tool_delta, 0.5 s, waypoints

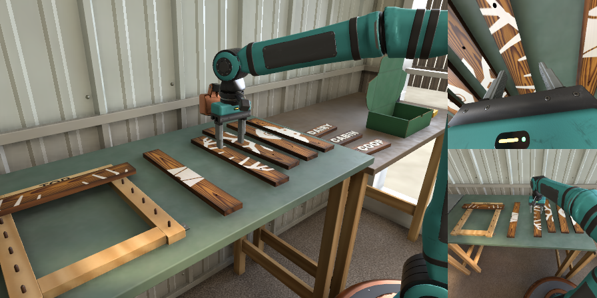R 22 363 887, -1 100 -1, -81 -1 -59, 68. Camera 1277, 0 40 92, 100 -1 0

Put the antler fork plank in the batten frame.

R502485519501500493500
